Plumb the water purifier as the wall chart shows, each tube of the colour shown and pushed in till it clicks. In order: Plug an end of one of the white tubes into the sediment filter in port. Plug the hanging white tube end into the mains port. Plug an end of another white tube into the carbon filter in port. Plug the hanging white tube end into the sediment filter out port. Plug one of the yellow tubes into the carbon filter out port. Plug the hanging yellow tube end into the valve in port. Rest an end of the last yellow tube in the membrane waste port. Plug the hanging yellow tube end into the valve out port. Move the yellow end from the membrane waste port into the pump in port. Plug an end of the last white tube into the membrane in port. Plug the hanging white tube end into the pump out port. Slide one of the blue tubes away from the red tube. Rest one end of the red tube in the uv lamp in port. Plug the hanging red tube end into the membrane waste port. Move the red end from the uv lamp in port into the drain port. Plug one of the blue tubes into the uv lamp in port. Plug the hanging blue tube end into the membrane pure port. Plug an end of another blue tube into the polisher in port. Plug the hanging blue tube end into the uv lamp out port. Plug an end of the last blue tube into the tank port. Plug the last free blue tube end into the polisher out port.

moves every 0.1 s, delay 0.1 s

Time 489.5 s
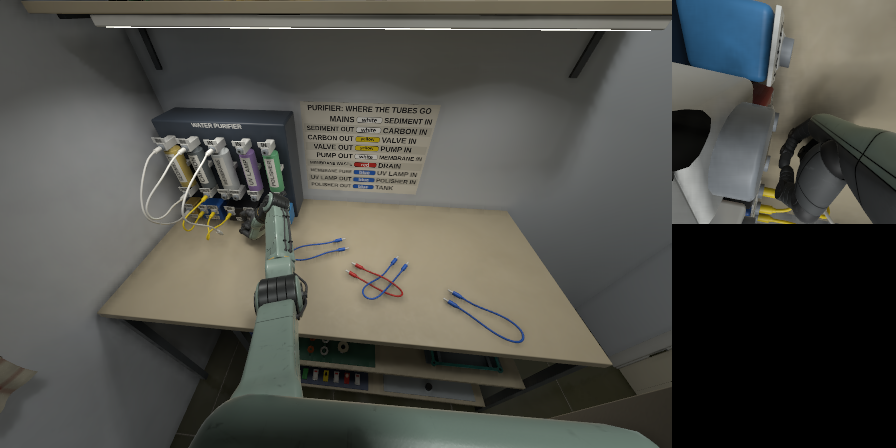C543 R408653427413514547505598480000t521548625i529563628m508554574r487552565e471615318 E414543

Rt502511494i501490493m500499506r500498506
Rt501496502i499503501m499498515r500496514
Rt500497503i496504503
Rm500500508r500499507
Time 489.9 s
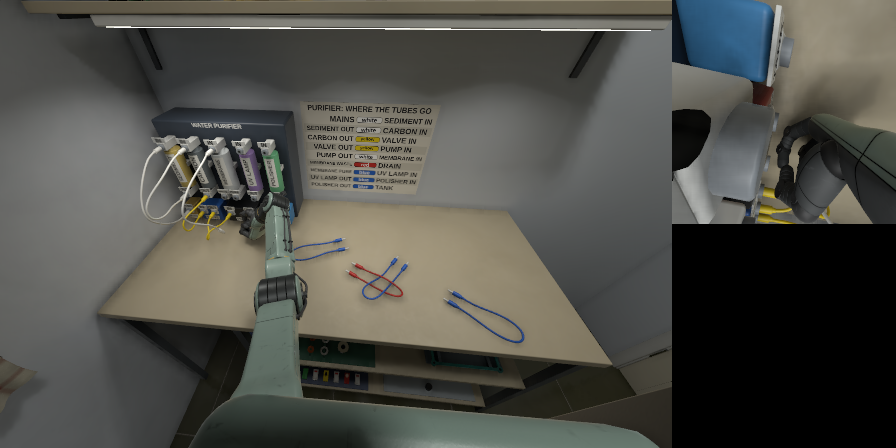C543 R408653427413514547505598480000t522549625i531562628m508553582r487549573e471615318 E414543

Rt500501501i498499501
Rt500502500
Rt500503500i500498500
hold
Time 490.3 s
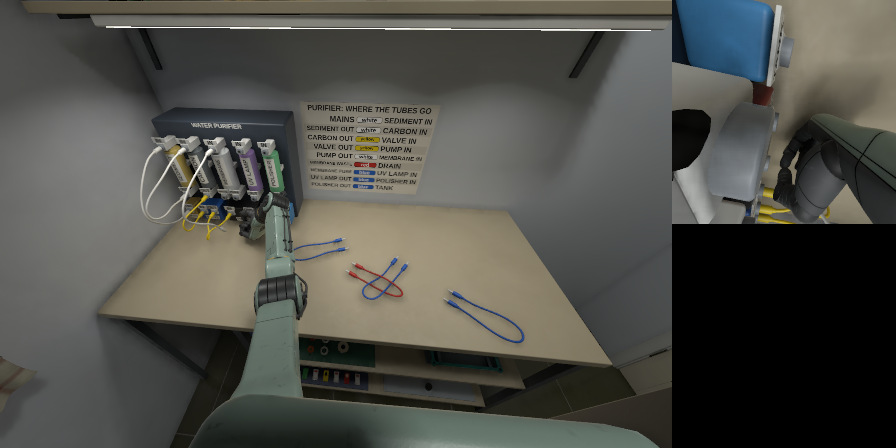C543 R408653427413514547505598480000t522546628i526566631m508552590r487548580e471615318 E414543

Rt501500500i500498499
Rt502511494i501488492m500500497r500500498
Rt504521486i504479484m500499496r500500496
Rt504521486m500500496
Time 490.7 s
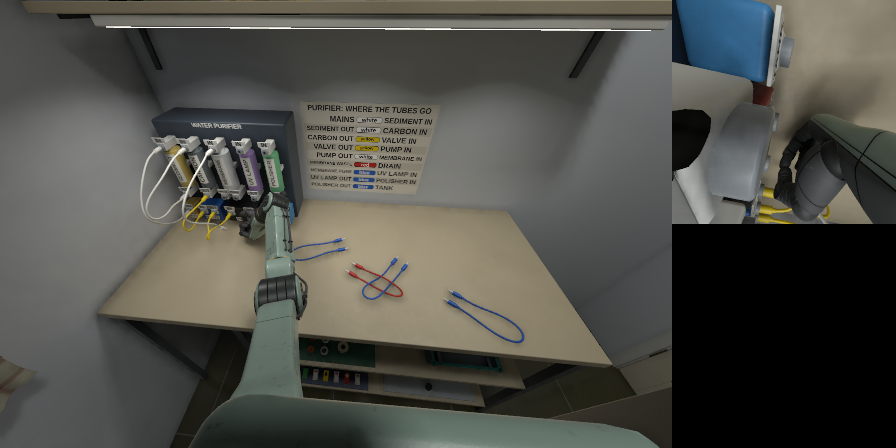C543 R408653427413514547505598480000t522549627i528562630m508553589r487548579e471615318 E414543

Rt503515490i501486490m500500496r500500496
Rt503510493i502489493m500500496r500500497
Rt503506496i502494496m500500496r500500497
Rt503501498i502498498m500500496r500501497
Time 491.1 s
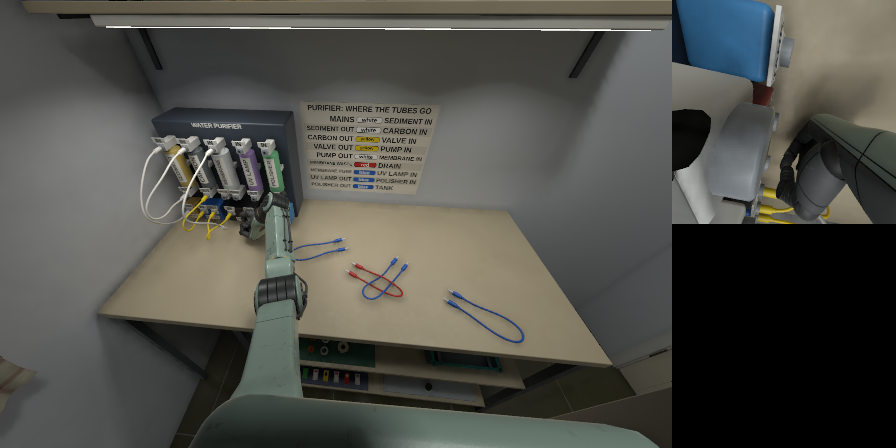C543 R408653427413514547505598480000t520549626i526561629m508552583r487548574e471615318 E414543

Rt502497501i501503501m500500496r500501497
Rt500495501i499504501m500500498r500500498
Rt500491502i499508502m500500502r500499502
Rt500486502i498515502m500500507r500499507
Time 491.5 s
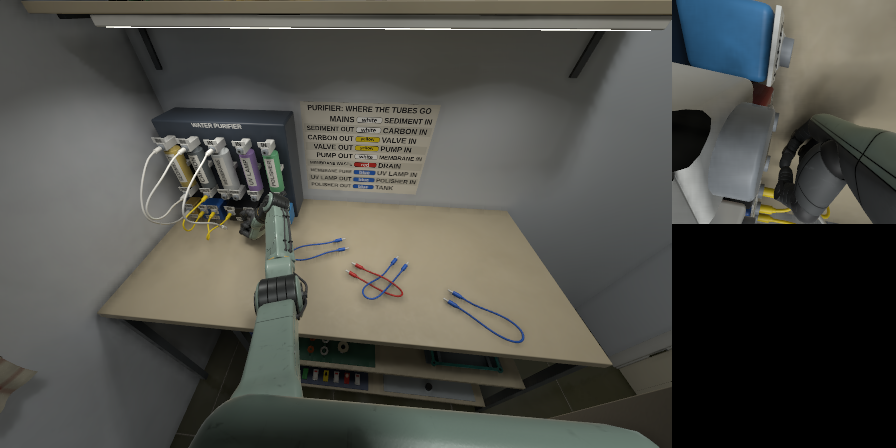C543 R408653427413514547505598480000t521545627i527565630m508552579r487549571e471615318 E414543

Rt500485503i497517501m500500507r500500508
Rt500490501m500500508r500500506
R500500500t500496500
Rt501500499i499503499r500500501
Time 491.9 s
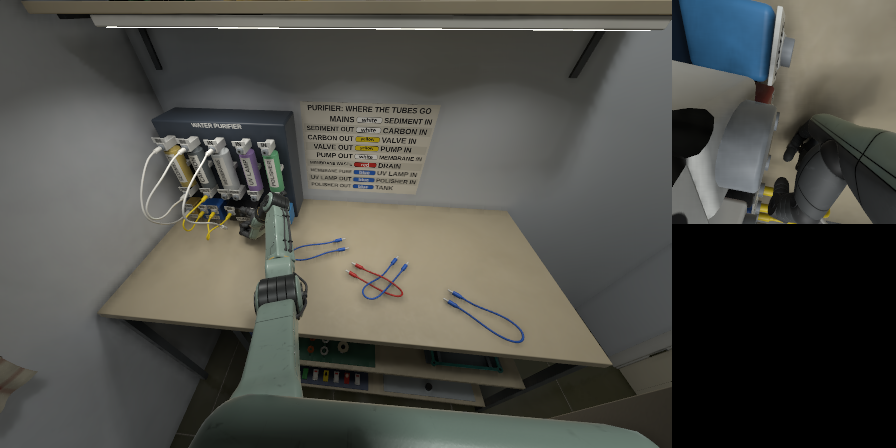C543 R408653427413514548504598480017t521530630i524580631m508552587r487548579e471615318 E414543

Ri499502499
R501502499i499501500
R505501497t500501500i499501500
R509499496500500501500
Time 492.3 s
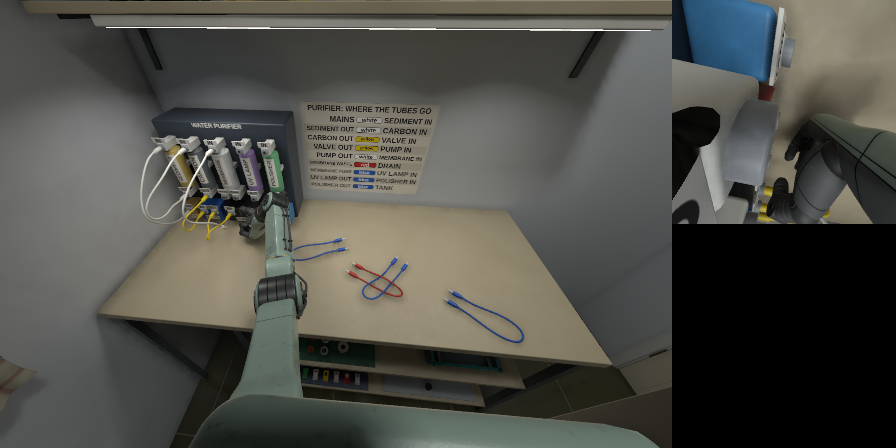C543 R408653427413514547505598480017t522531629i523581630m508552590r487548580e472616318 E414543

R512493493t500501500i499500500
R511484488498499501500
R505473481495497501500i500499500
R498464474491495502500
